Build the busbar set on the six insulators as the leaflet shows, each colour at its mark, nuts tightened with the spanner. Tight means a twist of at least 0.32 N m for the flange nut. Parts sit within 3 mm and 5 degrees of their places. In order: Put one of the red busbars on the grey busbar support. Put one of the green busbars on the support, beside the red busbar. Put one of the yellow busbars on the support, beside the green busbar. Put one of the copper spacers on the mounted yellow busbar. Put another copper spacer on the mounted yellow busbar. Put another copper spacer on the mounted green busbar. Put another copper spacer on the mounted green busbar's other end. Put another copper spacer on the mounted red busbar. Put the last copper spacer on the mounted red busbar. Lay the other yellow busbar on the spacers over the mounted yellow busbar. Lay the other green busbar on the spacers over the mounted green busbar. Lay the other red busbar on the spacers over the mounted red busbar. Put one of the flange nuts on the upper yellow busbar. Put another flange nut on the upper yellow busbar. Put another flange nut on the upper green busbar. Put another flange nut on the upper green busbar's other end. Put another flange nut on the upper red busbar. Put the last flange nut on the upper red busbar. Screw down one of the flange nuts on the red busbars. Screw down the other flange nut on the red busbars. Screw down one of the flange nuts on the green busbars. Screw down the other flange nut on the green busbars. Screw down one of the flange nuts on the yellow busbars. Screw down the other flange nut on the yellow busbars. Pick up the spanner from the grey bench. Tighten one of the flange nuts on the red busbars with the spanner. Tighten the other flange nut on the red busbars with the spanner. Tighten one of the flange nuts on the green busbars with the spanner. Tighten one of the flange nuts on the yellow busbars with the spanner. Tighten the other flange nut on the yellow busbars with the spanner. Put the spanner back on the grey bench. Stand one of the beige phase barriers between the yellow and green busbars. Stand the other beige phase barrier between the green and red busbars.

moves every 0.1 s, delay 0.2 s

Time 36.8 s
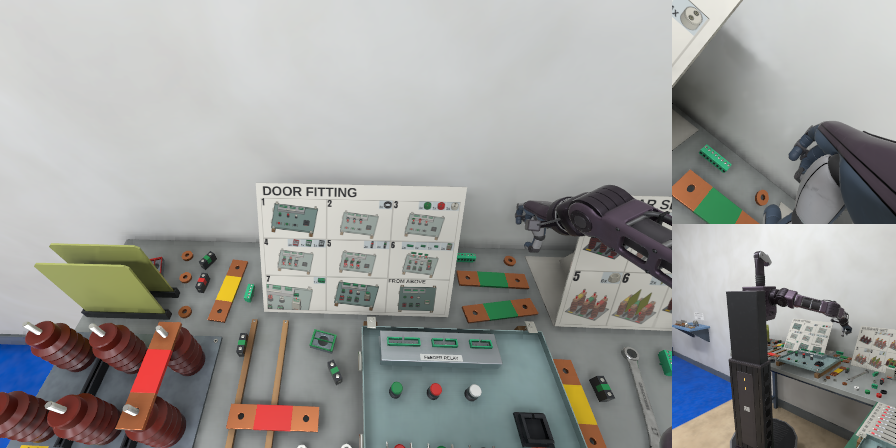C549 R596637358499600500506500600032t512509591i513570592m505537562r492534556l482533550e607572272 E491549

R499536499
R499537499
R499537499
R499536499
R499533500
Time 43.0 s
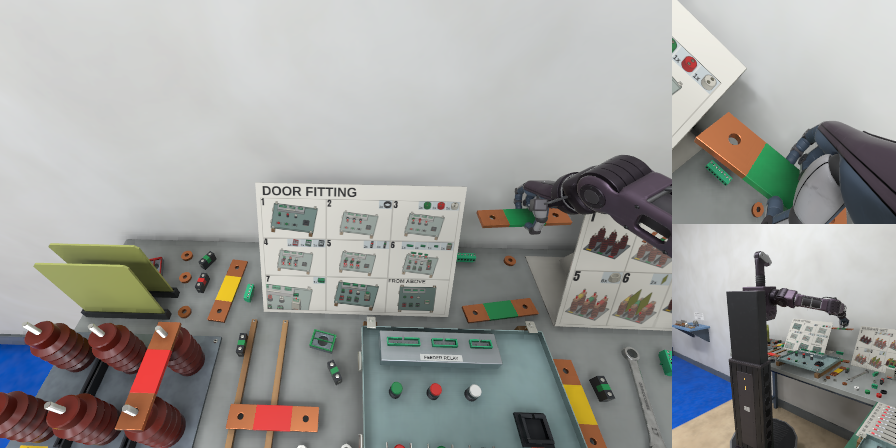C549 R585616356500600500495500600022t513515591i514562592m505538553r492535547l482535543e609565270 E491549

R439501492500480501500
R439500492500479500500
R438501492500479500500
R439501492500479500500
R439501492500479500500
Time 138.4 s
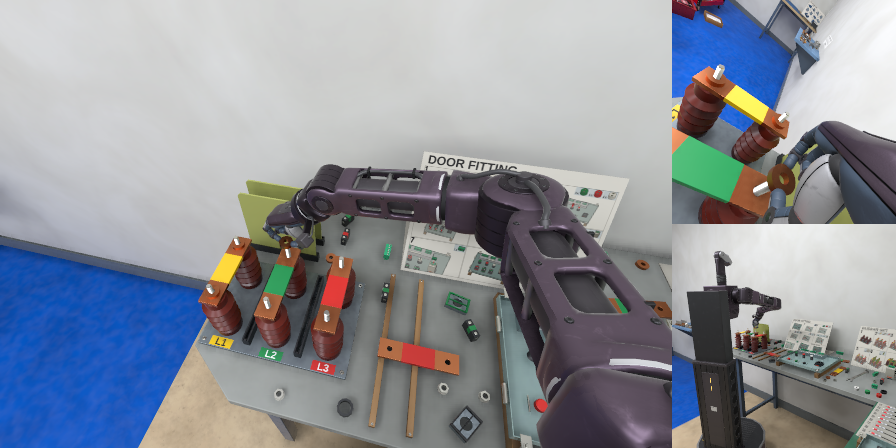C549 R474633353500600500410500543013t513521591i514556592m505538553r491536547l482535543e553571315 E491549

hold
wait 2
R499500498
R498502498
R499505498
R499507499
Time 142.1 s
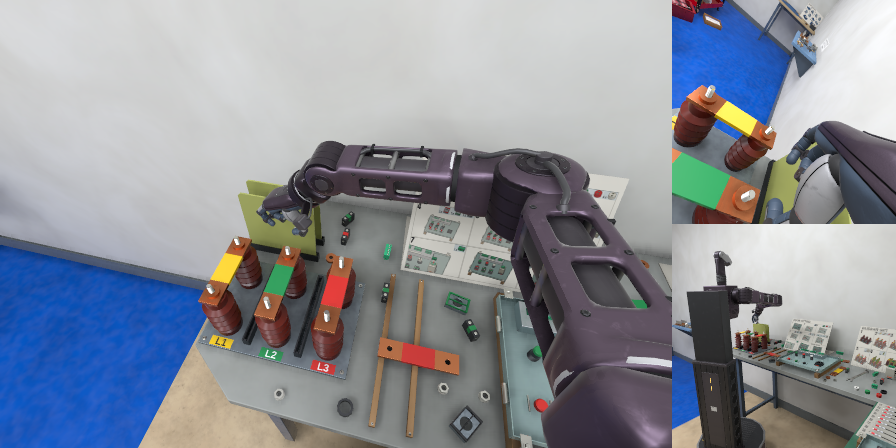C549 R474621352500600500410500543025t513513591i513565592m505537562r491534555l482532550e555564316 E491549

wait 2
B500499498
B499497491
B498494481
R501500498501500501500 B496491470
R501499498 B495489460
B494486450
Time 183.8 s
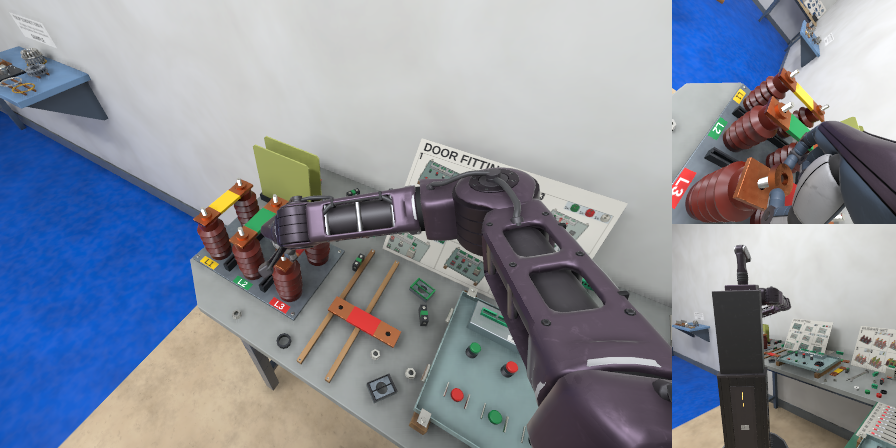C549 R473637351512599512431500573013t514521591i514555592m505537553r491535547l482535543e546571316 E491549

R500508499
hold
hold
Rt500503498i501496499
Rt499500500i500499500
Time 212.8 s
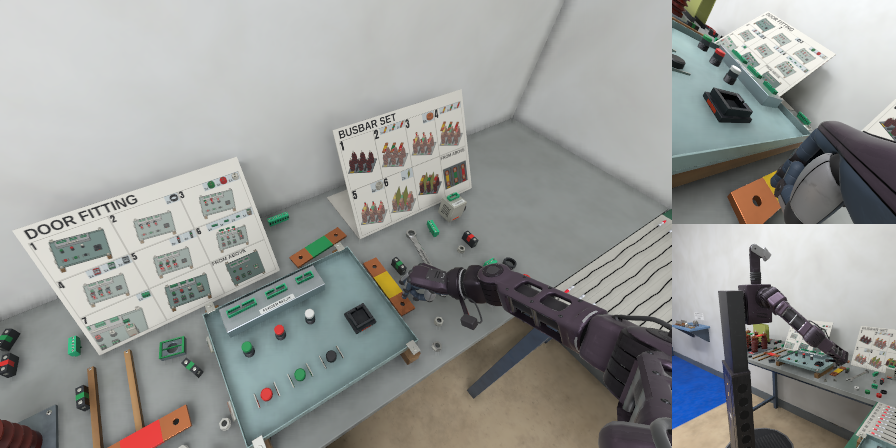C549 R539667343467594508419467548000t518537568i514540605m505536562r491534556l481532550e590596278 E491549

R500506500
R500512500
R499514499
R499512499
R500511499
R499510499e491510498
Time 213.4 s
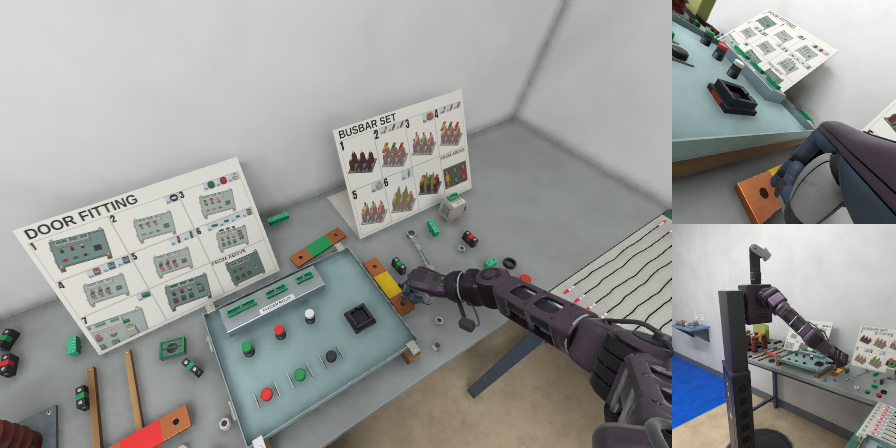C549 R539672343467594508419467548000t518537568i514540605m505536562r491534556l481532550e587599279 E491549

hold
R499502499
Ri500501500
hold
hold
R506501499i500502501
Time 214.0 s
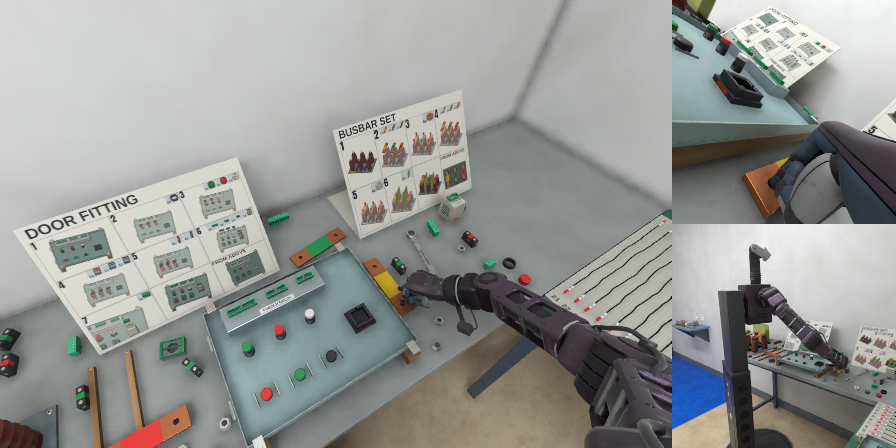C549 R540674343467594509419467548000t518537568i515540604m505536562r491534556l481532550e585602278 E491549

R513501499
R518501499
R518501500i500498499
R518501499
R518500499i500496499
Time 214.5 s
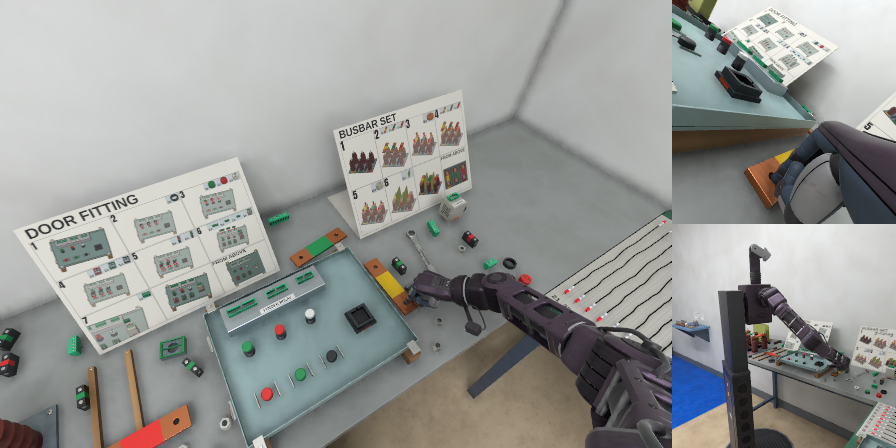C549 R545674343467594508419467548000t518537568i514544606m505536562r491534556l481532550e585602278 E491549

R518500498i500496499
R517499499i500496499
R512493499
R507483499i501495498
R502465499i500498499
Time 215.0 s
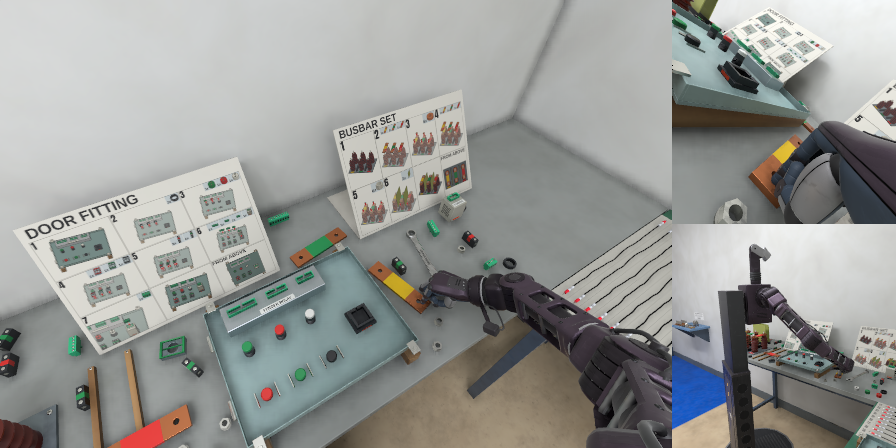C549 R553673342467594508419467548000t518537568i514540605m505536562r491534556l481532550e587601277 E491549

R499452499i500501500e531468491
R499451499i500502501e528467493
R499461499e520474495
R499478500e510486497
R499491500
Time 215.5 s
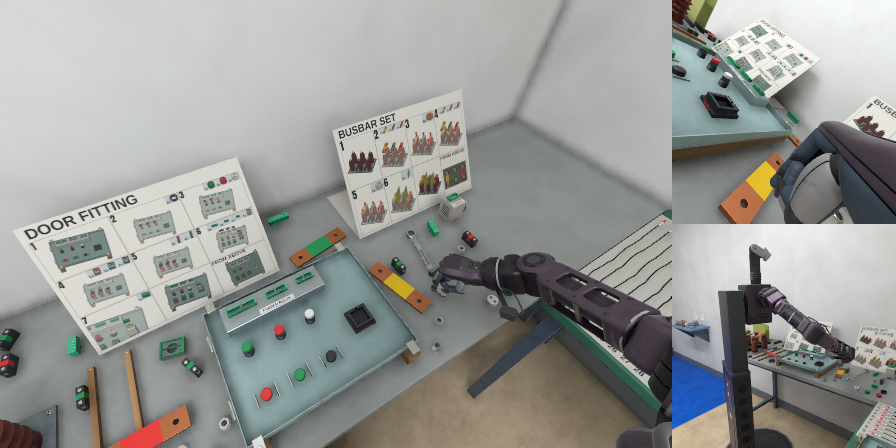C549 R554654342467594509419467548000t518537568i515540605m505536562r491534556l481532550e599587274 E491549

hold
hold
hold
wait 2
B501496507
B502490520
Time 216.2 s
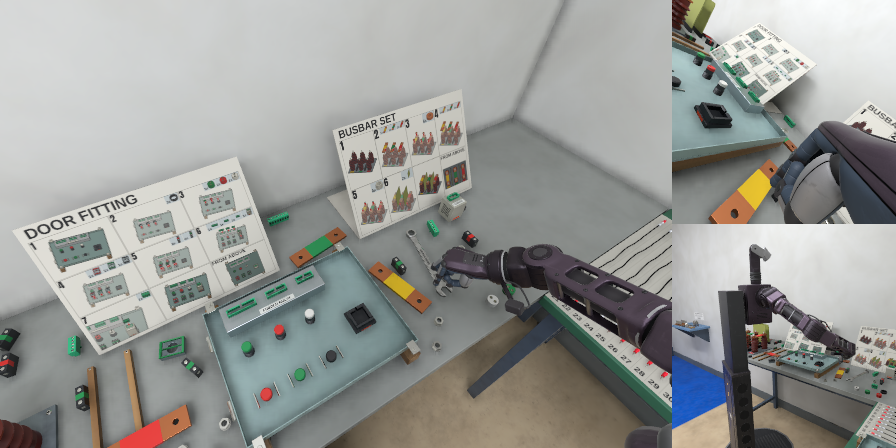C549 R554652342467594508419467548000t518537568i515540605m505536562r491534556l481532550e600586273 E491549

B503482535
B505475549
B507469560
B508465568
B508463574
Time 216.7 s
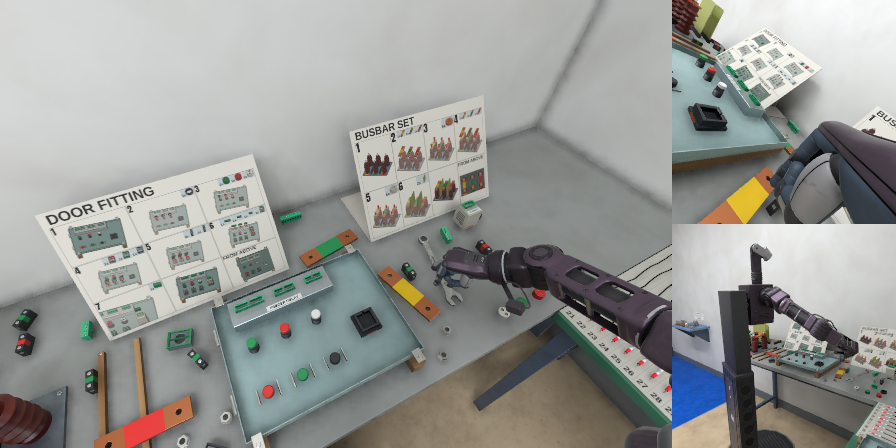C549 R554652342467594509419467548000t518537568i515540605m505536562r491534556l481532550e601586277 E491549

B509462577
B509462575
B509464571
B507468563
B506473553
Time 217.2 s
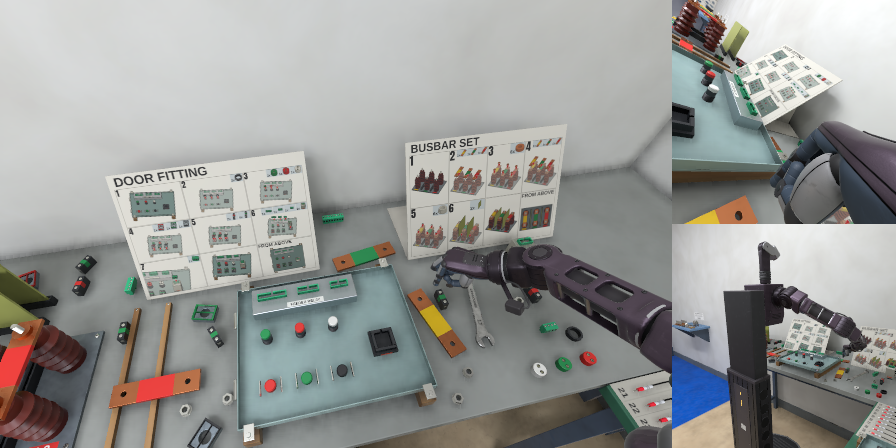C549 R554652342467594508419467548000t518537568i515540605m505536562r491534556l481532550e600586277 E491549

B504479541
B503487528
B501494513
hold
hold
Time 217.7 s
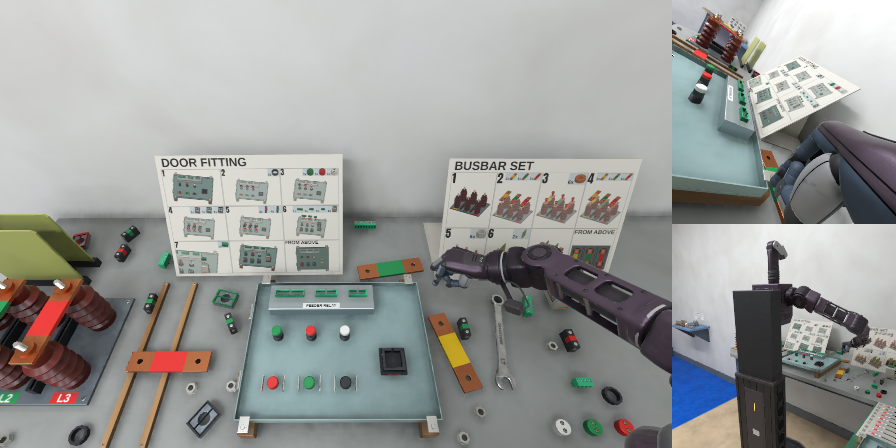C549 R553652342467594508419467548000t518537568i515540605m505536562r491534556l481532550e599586273 E491549

hold
hold
hold
hold
hold
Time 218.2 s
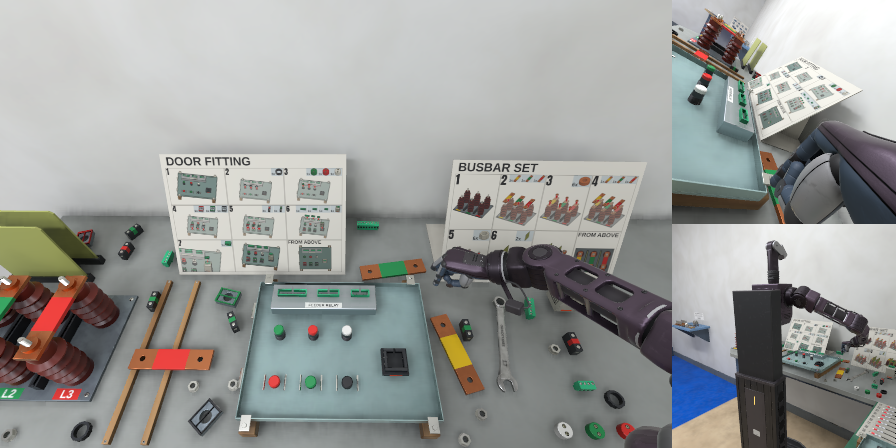C549 R554652342467594508419467548000t518537568i515540605m505536562r491534556l481532550e600586274 E491549

Ri500501500
Rt500500505i499507502
Rt498494523i497522504
Rt496475535i497537502
Rt496459529i499537498l501501500
Rt497459512i501527495
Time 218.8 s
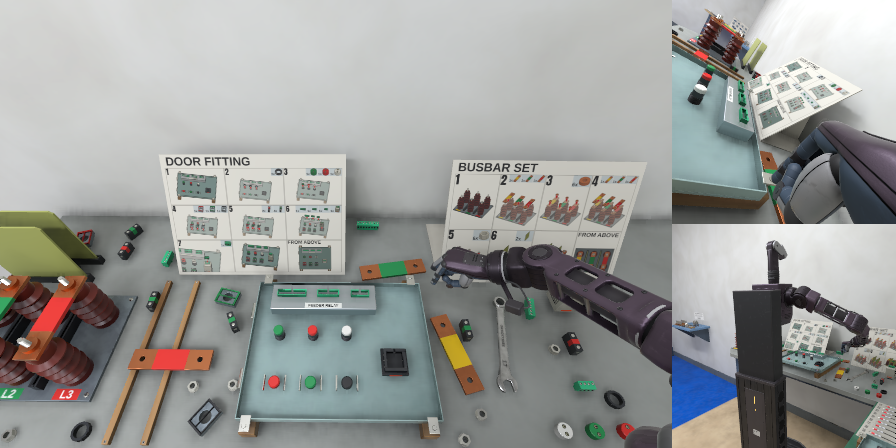C549 R554652342467594508419467548006t516531591i512562608m505536562r491534556l481532550e600586273 E491549

Rt499476500
Rt499489498
Rt500496499
hold
hold
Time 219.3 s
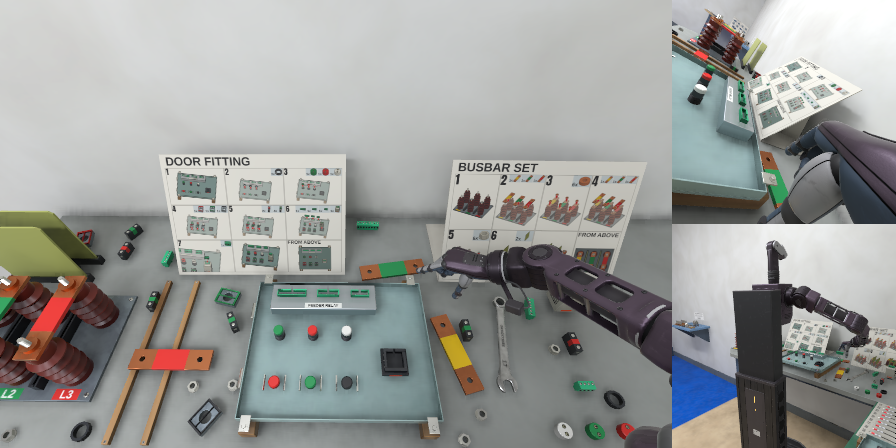C549 R554652342467594508419467548057t513491604i513585605m505536562r491534556l482533550e600586273 E491549

hold
R501500494500495498500t500504501i499497500
R503501487500490495500t500509499i499491494
R505501482500486493500t500512495i500490490
R505501479499483492500t500513489i501491487
R506501478499482492500t500510493i500498498
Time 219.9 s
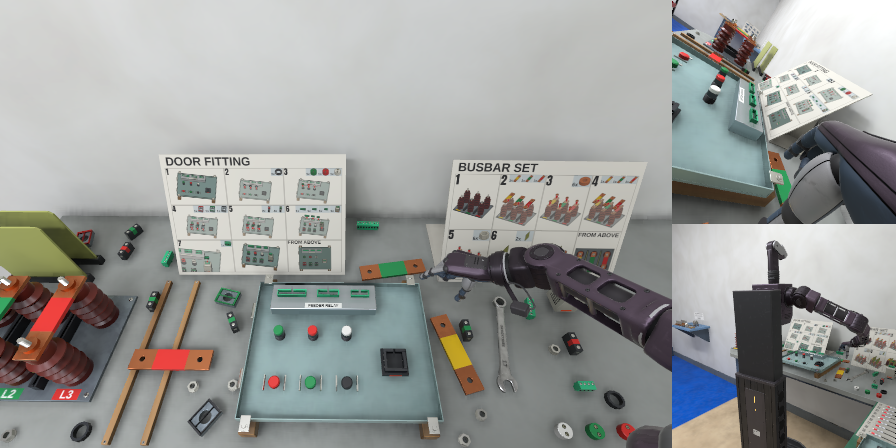C549 R555652338471596505412472538044t513499603i512574601m505536562r491534556l482533550e601585273 E491549

R506501477499482492500t500510498i500493500m500500498r500500498l500500499
R506501478500482492500t500502497i500499498m500501500r500500499l501500500
R506501477501482492500t500505498i501494497m500500499r500500499l501500499
R506502477502482492500t500510498i501490497m500500497r500500498l500500498
R505502477502482492500t500498499i500503500m500500501r500500501l500500501
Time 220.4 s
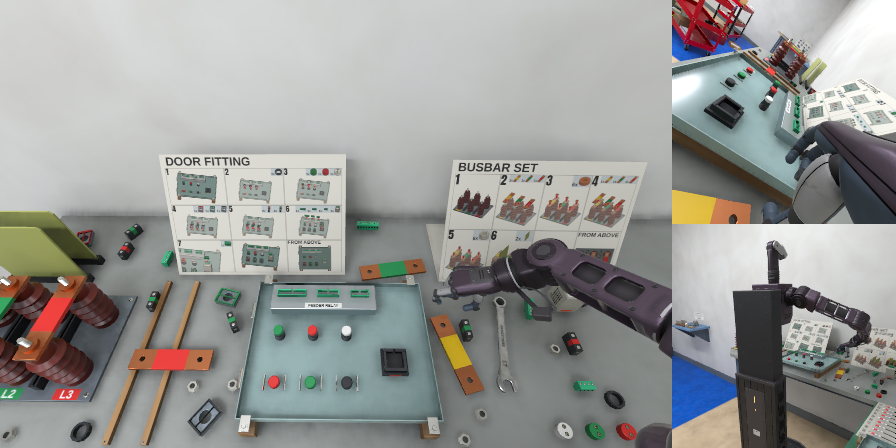C549 R559653327485599498402485509029t513511594i513568595m505537562r491534555l482533549e603581273 E491549

R505503477502482492500t500501499i500499497m500500501r500501500l500500501
R505504479502483492500t500493498i499507498m500500502r500500502
R504509483502487494500m500500501r500500501l500500501
R503515488501491496500
R501523492500495498500
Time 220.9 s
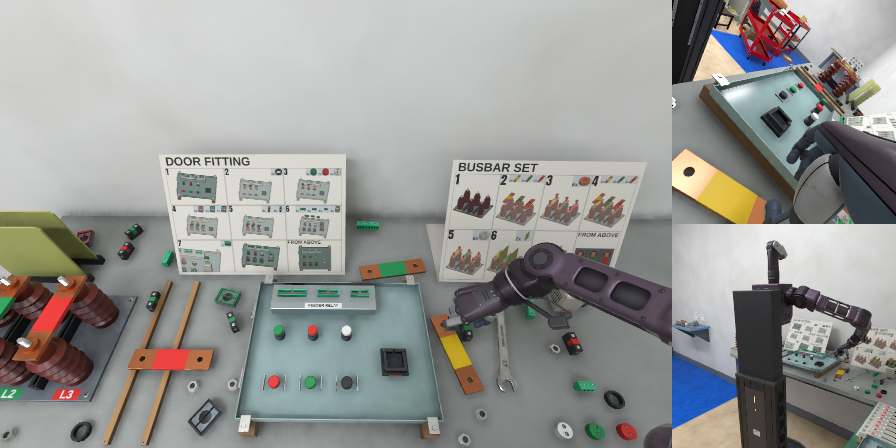C549 R563656317498600500402498480029t513510592i513568592m505537562r492534556l482533550e605578271 E491549

R500527496500497499500e492512505
R499528498
R499525500
R499517500
hold
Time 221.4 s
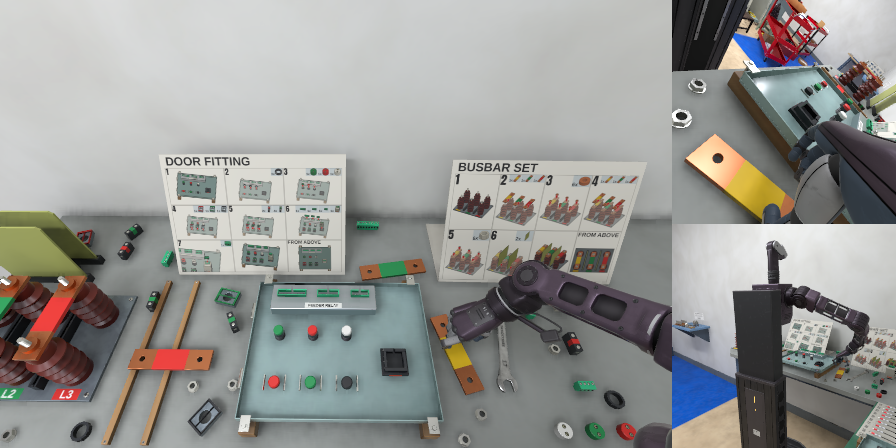C549 R563668314500600500403500475032t513509592i513570592m505537562r492534556l482533550e601585273 E491549

hold
R499499499
hold
R499505499
R499514499
R498520499500501499500
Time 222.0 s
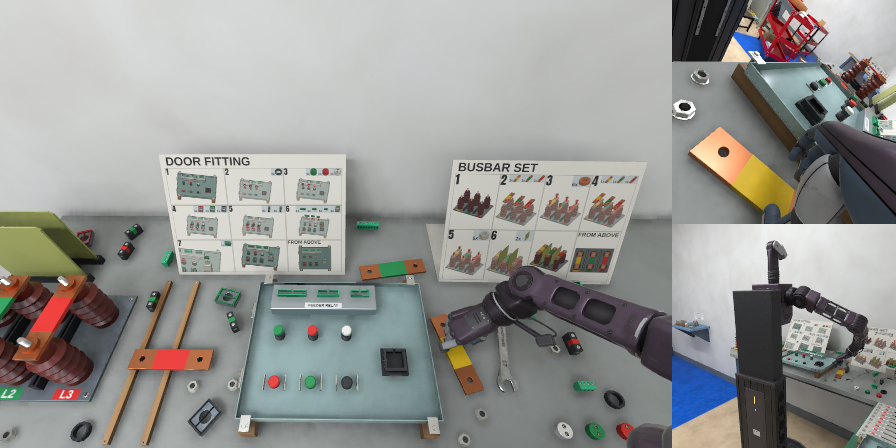C549 R563671314500600500403500475032t513509592i513570592m505537562r492534556l482533550e600586274 E491549

R499519500
R499513500
R499507500501500500500
hold
hold
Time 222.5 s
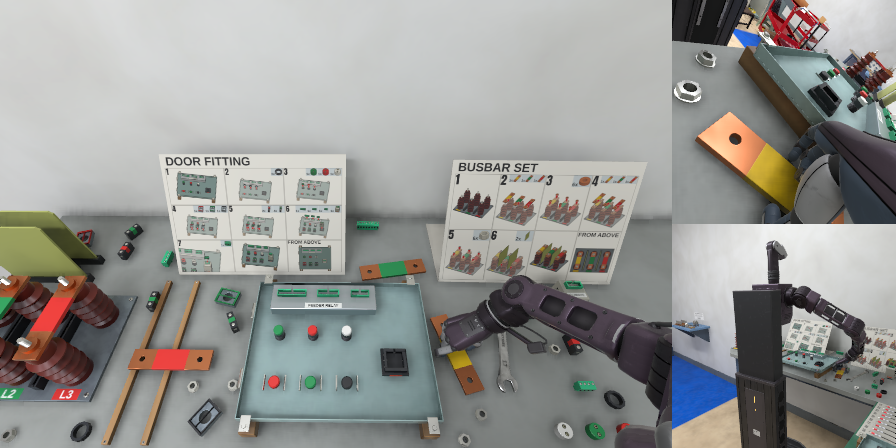C549 R563678314500600500403500476032t513509591i513570592m505537562r492534556l482533550e596591274 E491549

Rt500503499i501495499
Rt500504499
Rt500504499i501495500
R499499499t500506500i500495501
Ri500495500
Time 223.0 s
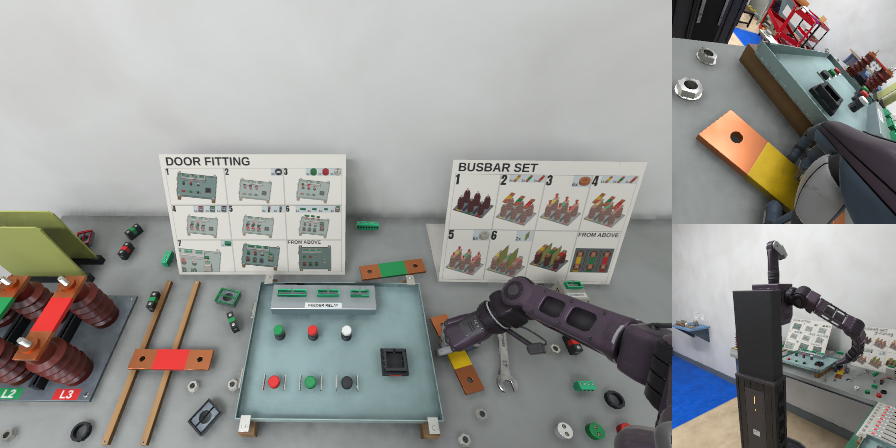C549 R563678314500600500403501476026t513512591i514565591m505537562r492534556l482533550e596591274 E491549

Rt500499500i500499500
Rt501505499i501494498m500500499r500500499l501500499
Rt501511497i502489495m500500497r500500497l501500498
Rt502515496i503485494
Rt501514496m500500497l501500498
Rt501516496i502484494m500500497r500500498l500500498
R499495499i502484494r500500498
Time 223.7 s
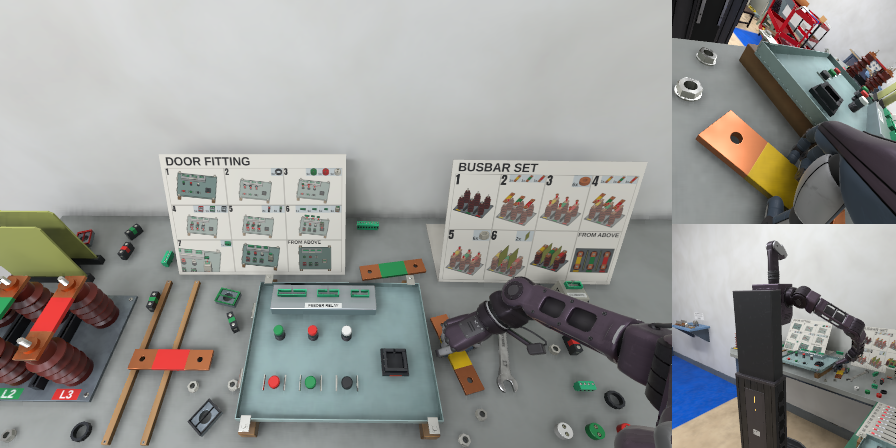C549 R563678314501600500403501476022t513515591i514562591m505537560r492534553l482533548e596591274 E491549

R499491500m500500497r500500498l500500498
R499487500
R499484500m500500498r500500498l500501498
R499472499m500500498r500500498
R498461500
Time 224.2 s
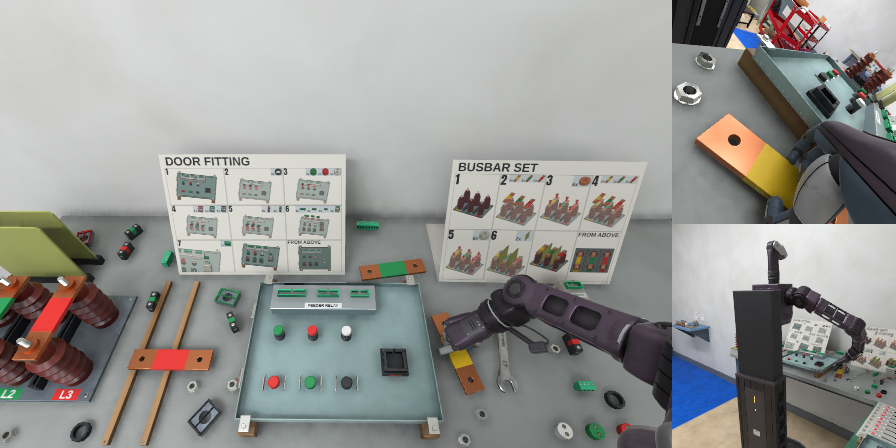C549 R563675314501600500403501476022t513515591i514562592m505537555r492534551l482533546e598589273 E491549

R494453502500501500500m500501498r500501498l500501498
R487451506500503500500
R474457512500507500500
R462466518500511500500e498492511
R453472523499514501500r500501499e491500518
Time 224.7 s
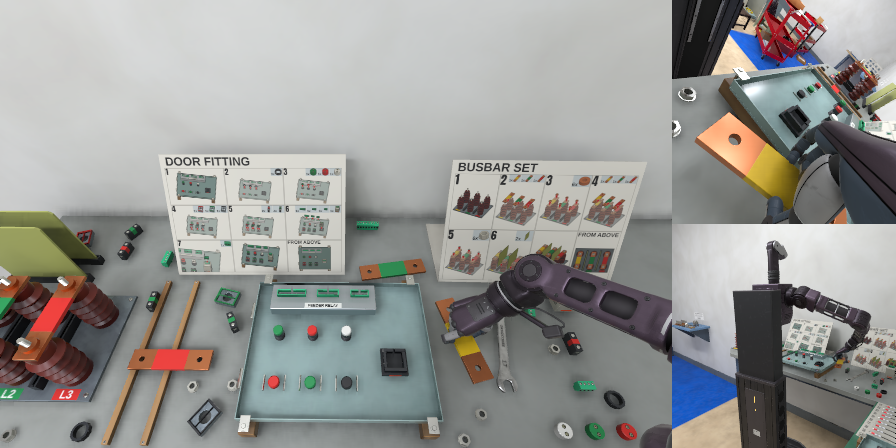C549 R560656316501600501402501478022t513515591i514562592m505538553r492534548l482535543e604578272 E491549

R450475525500514501500
R448477525500515501500
R448477525500515500500
R448476525500515500500
R448476525501515500500
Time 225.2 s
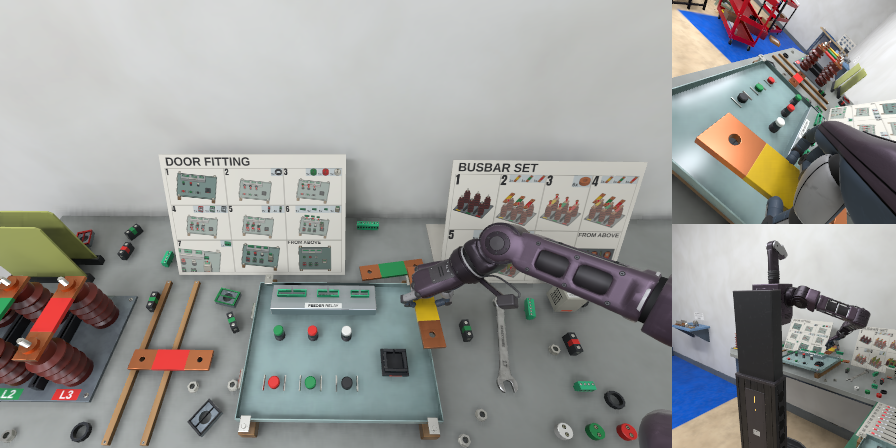C549 R537643327500600500400500502022t513515591i514562592m505538553r492535547l482535543e598580282 E491549

R448476525501515500500
R449476524500515500500
R449476525500515500500
R448476525500515501500e463501529
R448476525501515501500e461498528
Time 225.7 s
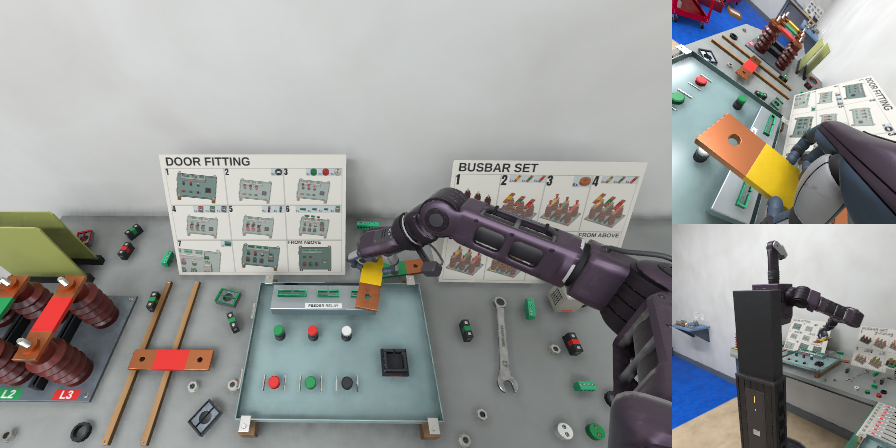C549 R512632340501600500404501527022t513515591i514562592m505538553r492535547l482535543e583583296 E491549

R451477523501515500500e460496526
R457480519501513500500e463496521
R467484514500510500500e470496515
R482490507e483497508
R494495502e494499503
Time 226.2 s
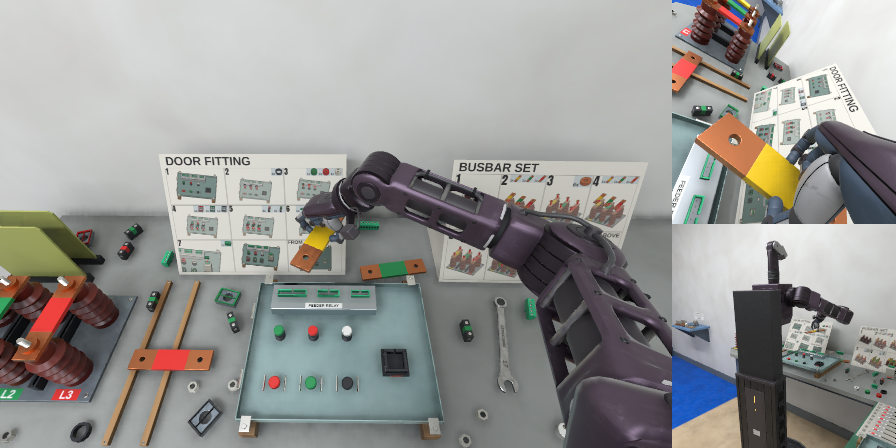C549 R487622352501600500413501550022t513515591i514562592m505538553r492535547l482535543e565581307 E491549

hold
R500498499
hold
Rr499501500l501498502
hold
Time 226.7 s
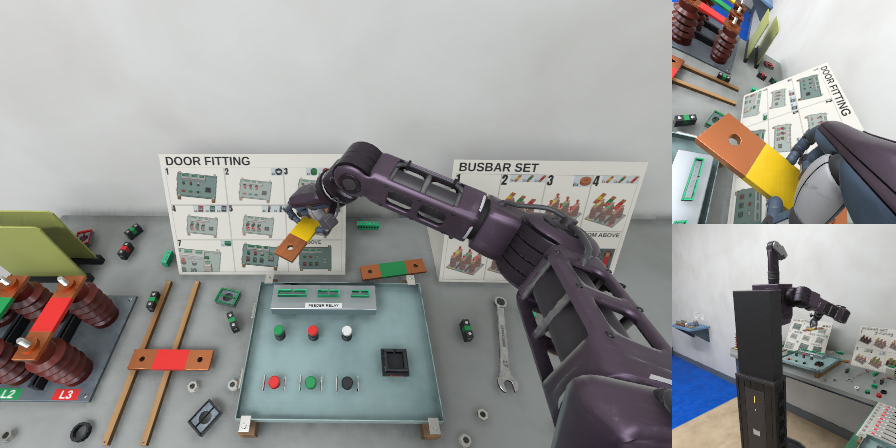C549 R486621354500600500414500551022t513515591i514562592m505538553r492535547l482535543e563581308 E491549

hold
Rl501499502
hold
hold
hold
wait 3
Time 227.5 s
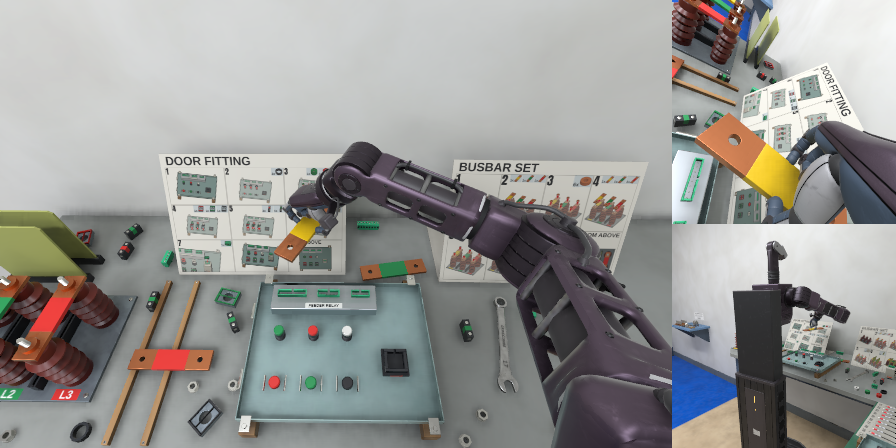C549 R486621353500600500414500551022t513515591i514562592m505538553r491536547l483532546e563581308 E491549

hold
R499498498
hold
R498498497
hold
R499498498
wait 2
B501502501
B503508505
R498498499 B506516512
B509526518
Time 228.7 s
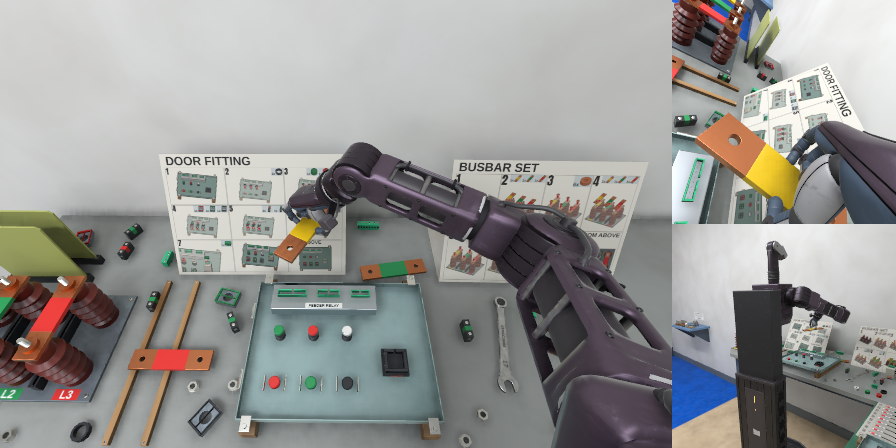C549 R485621353500600500414500551022t513515591i514562592m505538553r491536547l483532546e561581309 E491549

B512534524
B515542529
B517549535
B519555538
B520559541
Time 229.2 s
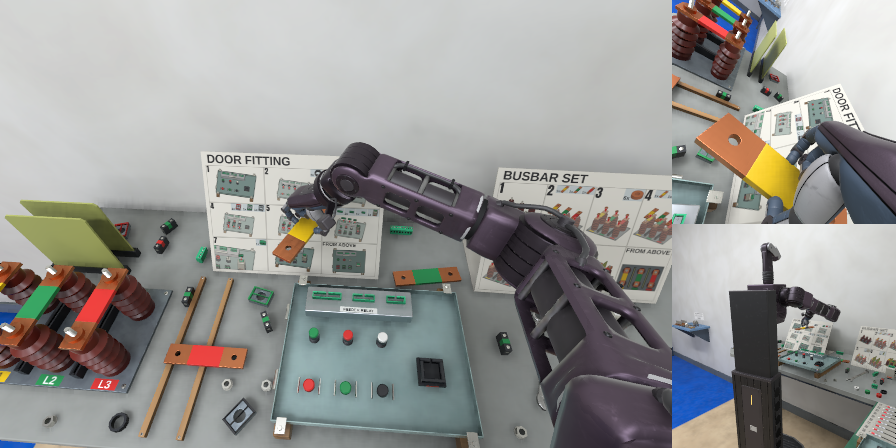C549 R485621353500600500414500551022t513515591i514562592m505538553r491536547l483532546e557581310 E491549

B521564544
B522567547
B523568548
B523569549
B523569548
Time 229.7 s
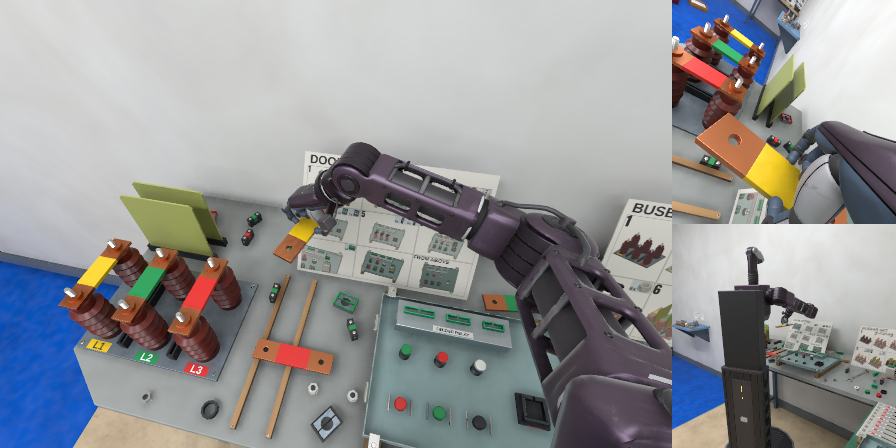C549 R485621353500600500414500551022t513515591i514562592m505538553r491536547l483532546e563581308 E491549

B521566546
B520562543
B520558541
B518552537
B516546533
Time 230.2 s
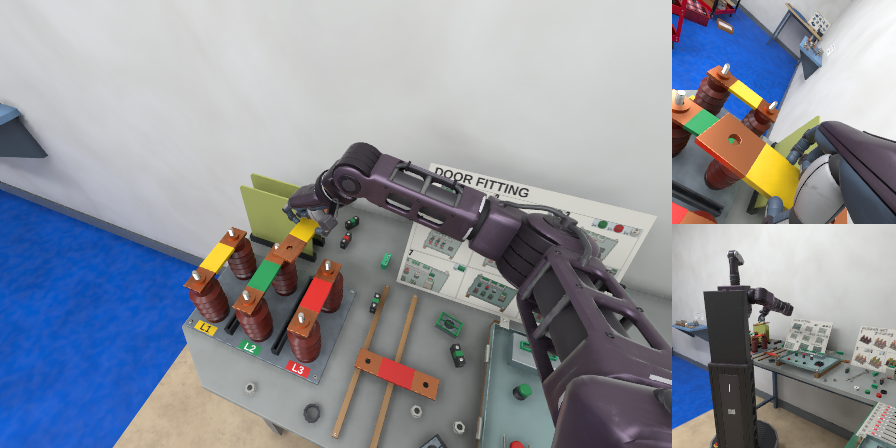C549 R486621353500600500414500551022t513515591i514562592m505538553r491536547l483532546e560581309 E491549

B513538527
B511530521
B508522516
B505513509
hold
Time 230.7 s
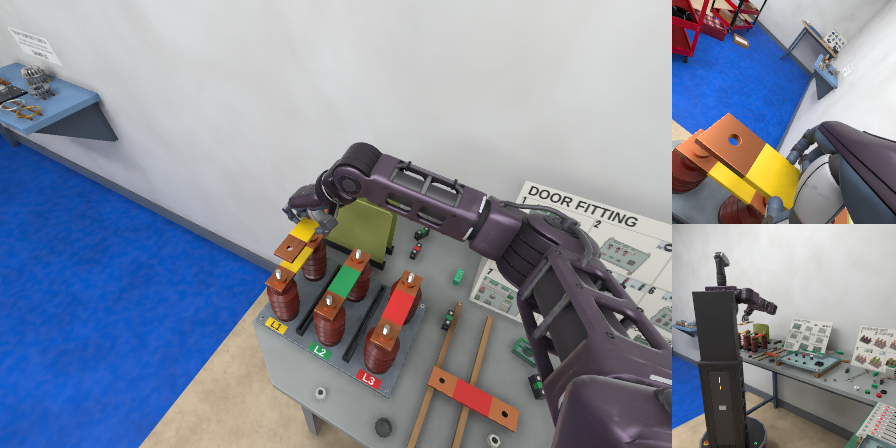C549 R486621353501600500414501551022t513515591i514562592m505538553r491536547l483532546e563581308 E491549

hold
hold
hold
hold
hold
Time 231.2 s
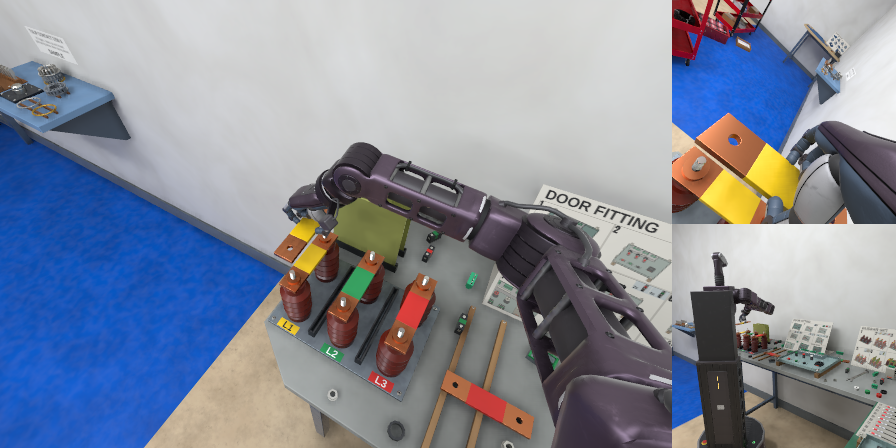C549 R486621353500600500414500551022t513515591i514562592m505538553r491536547l483532546e563581308 E491549

hold
hold
R499508495499500500500
R498518492497500500500
R498524490496500500500
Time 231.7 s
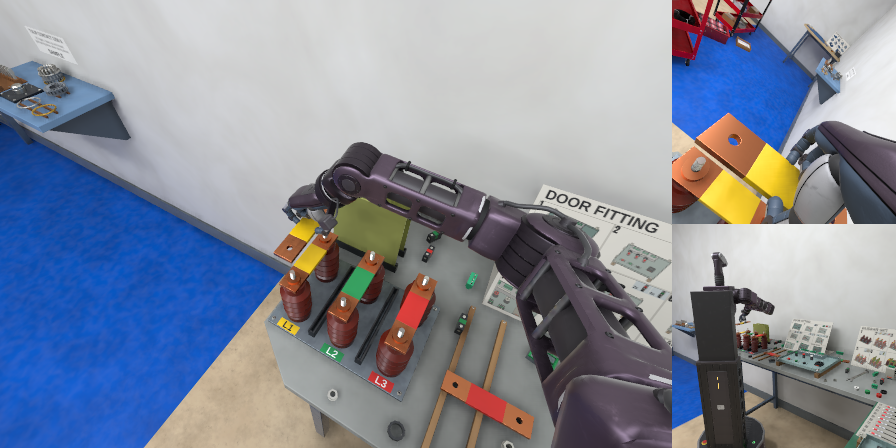C549 R486621353500600500414500551022t513515591i514562592m505538553r491536547l483532546e563582308 E491549

R498522492497500501500
R498518494498499501500
R499513496
R499506498
hold
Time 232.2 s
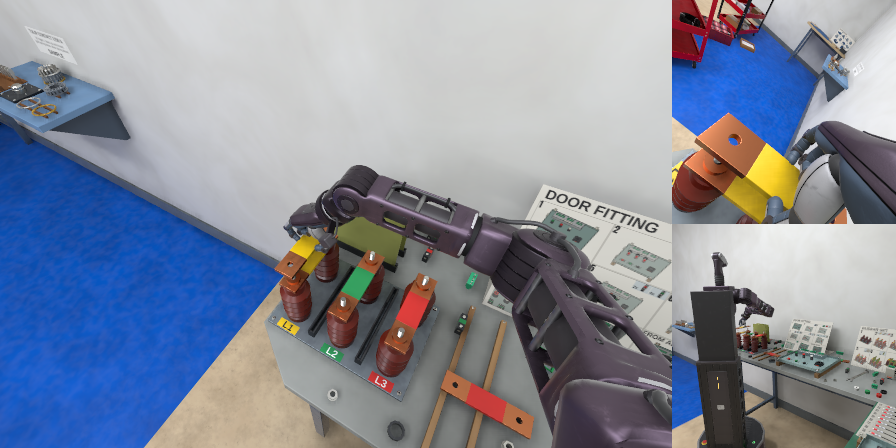C549 R485632350499600495414502550022t513515591i514562592m505538553r491536547l483532546e562587306 E491549

R499498499
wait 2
R500498499500501500500
R500499499
R500500499
R499501498
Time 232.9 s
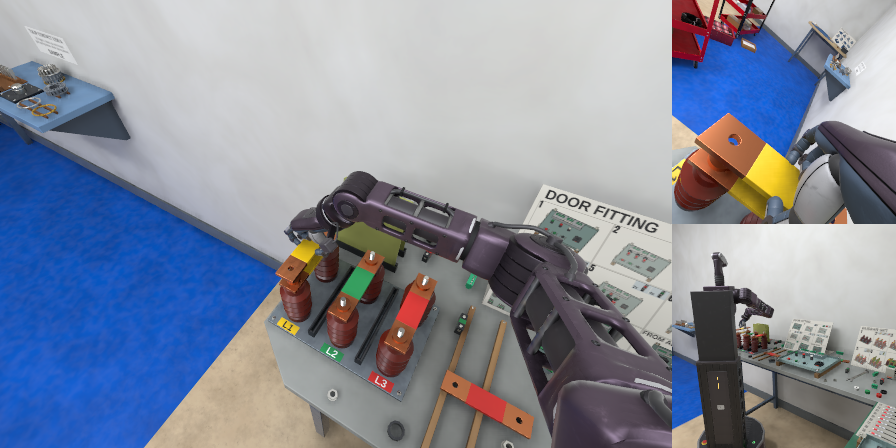C549 R485634350499600494414502551022t513515591i514562592m505538553r491536547l483532546e562588305 E491549

R499501498
R499502499
hold
hold
hold
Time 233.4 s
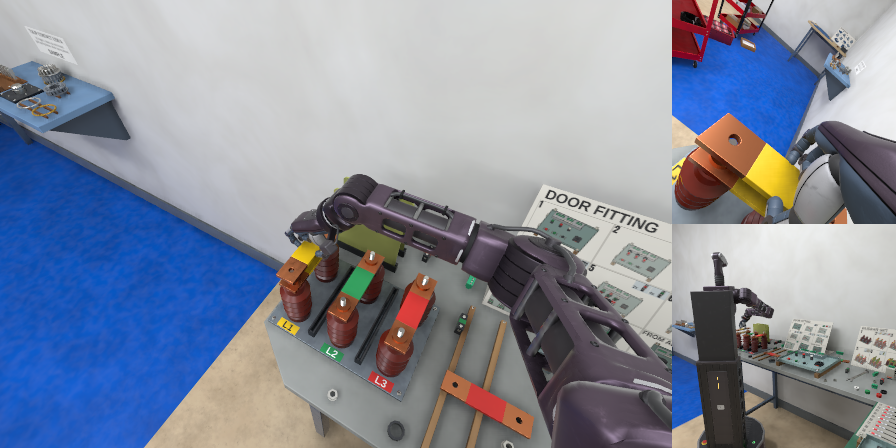C549 R485636350499600494414502551022t513515591i514562592m505538553r491536547l483532546e562588305 E491549

R499501498
R499505498
R499508498
R499507499
R499504499
hold
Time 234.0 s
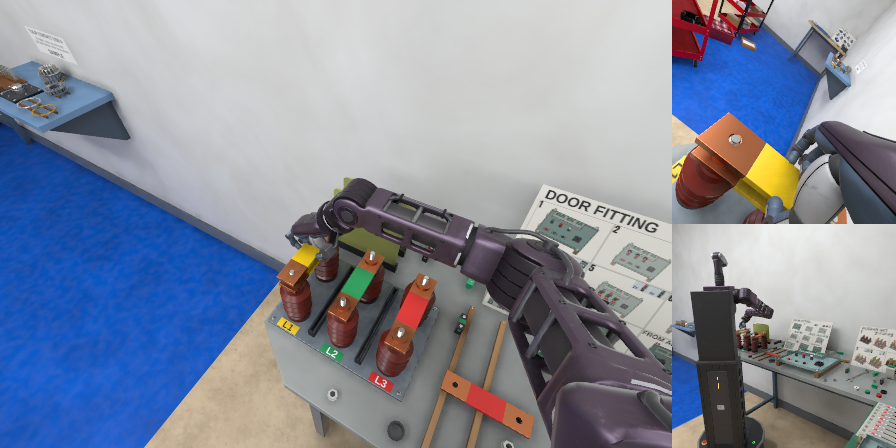C549 R485638350499600494414502551022t513515591i514562592m505538553r491536547l483532546e561590305 E491549

hold
hold
R499499499t500508498i501492497
Rt500501500i500499500
Rt500498500i500502500
Rt499496500i499504500
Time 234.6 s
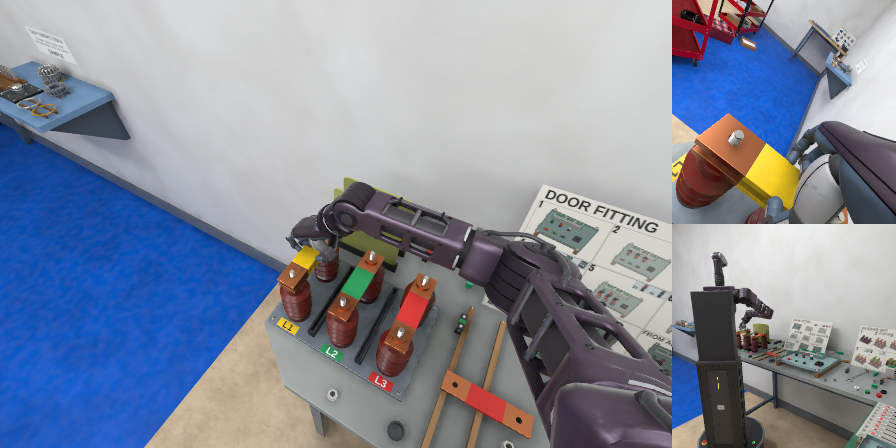C549 R485639350499600495414502551023t513515591i514562592m505538553r491536547l483532546e561590305 E491549

Rt499493501i499508501m500499502r500500501l500500501
Rt499493501m500499506r500500503
Rt500497500i500504500m500498506r500498505l500500501
Rm500500505r500499503l500500501
R499495498t500501500m500500504r501498503l500500501
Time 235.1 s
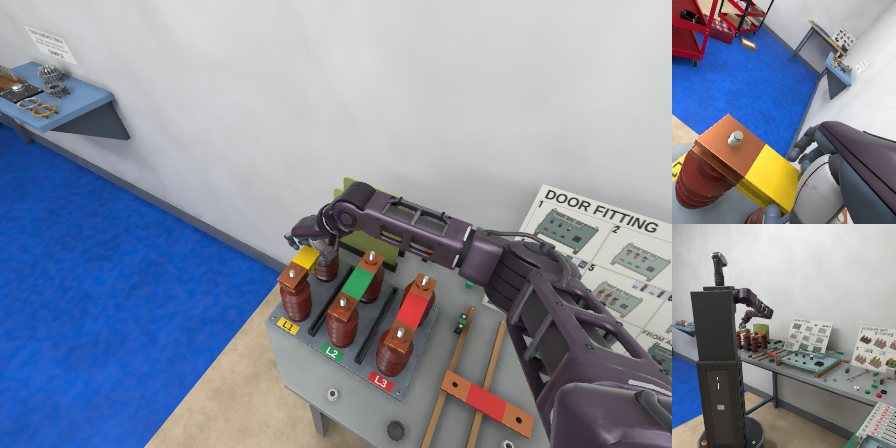C549 R485639350499600494414502551034t512507592i512571593m505537557r491536549l482532547e561590305 E491549

R499485498t500501500r501499503l501500501
R500474499502500499500i500499500m500500502l501500501
R500465499503500499500r500500502l500500501
R499463498504500499500l500500501
R499467498503500500500
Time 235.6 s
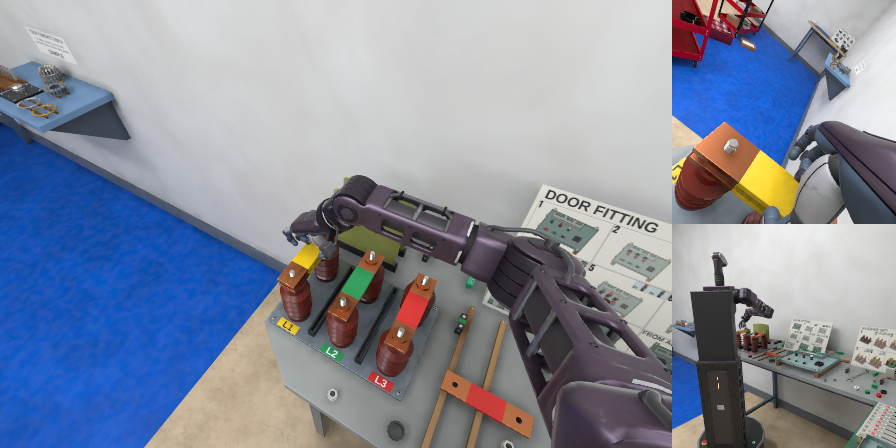C549 R485632350500600496414502551033t512508592i513571592m505536562r492534554l482532548e563586306 E491549

R499477498503500500500l500500501
R499488499
Rl500501501
hold
hold
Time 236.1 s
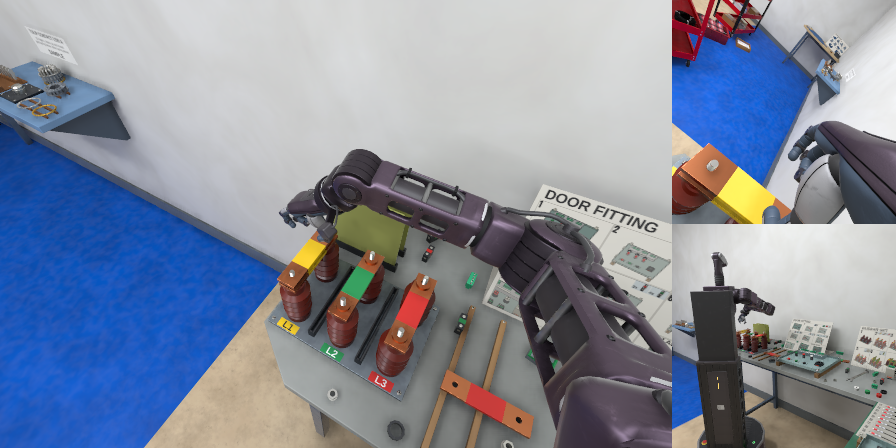C549 R485621350500600501414500551033t512508592i513570592m505536562r492534555l482532549e564583307 E491549

B500499498
B501494490
B501488479
B502482468
B502476458
